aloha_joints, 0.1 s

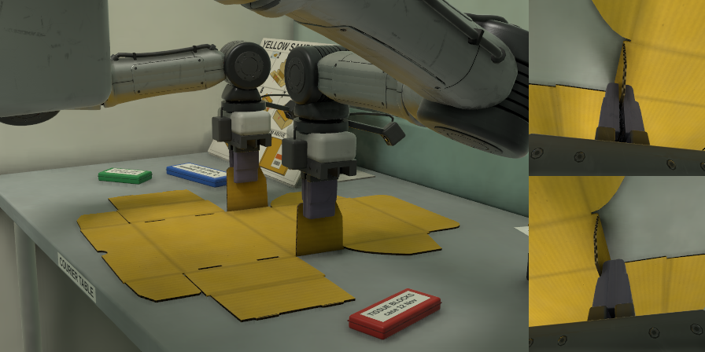R joints 64 13 -82 85 65 -89 92, 516 7 68, 0 0 -100, -37 -93 0, 0. L joints 52 28 -51 73 53 -96 10, 612 237 61, 0 -1 -100, -37 -93 1, 2. Torso joints 358. Base. Camera -244 -598 336, 72 66 -23, 68 -73 0
[0.903, 0.483, -0.883, 1.274, 0.925, -1.671, 0.169, 0.02, 1.120, 0.229, -1.429, 1.476, 1.133, -1.559, 1.599, 0.00, 0.358, 0.000, 0.000, 0.000]

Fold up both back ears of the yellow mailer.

[0.900, 0.483, -0.886, 1.276, 0.920, -1.669, 0.171, 0.00, 1.121, 0.222, -1.429, 1.469, 1.130, -1.559, 1.600, 0.00, 0.358, 0.000, 0.000, 0.000]
